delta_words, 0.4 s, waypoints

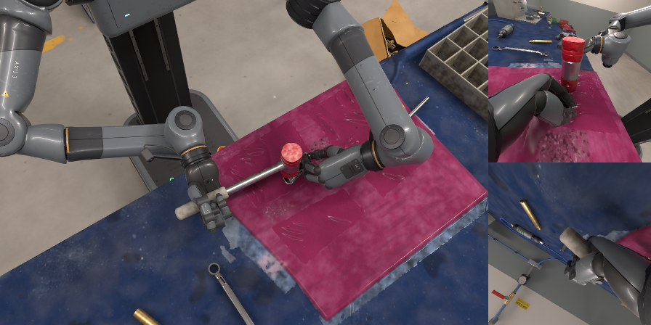R -59 758 248, 35 -42 -84, 18 91 -37, 0, tips 24 59 110, 25 43 66, 6 44 68, -13 35 64. L 142 825 424, -44 70 56, 71 -12 70, 0, tips 16 -40 122, 24 -53 124, 6 -53 124, -14 -43 56. Camera 862, 0 89 45, 100 0 0

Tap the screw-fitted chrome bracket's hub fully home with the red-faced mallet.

R left 15 up 58 near 2 tipaway 4 tipright 9t502507495i500497495m500492496r500502490 L left 3 down 1 tipaway 0t509462476i499511496m500520487r500500500
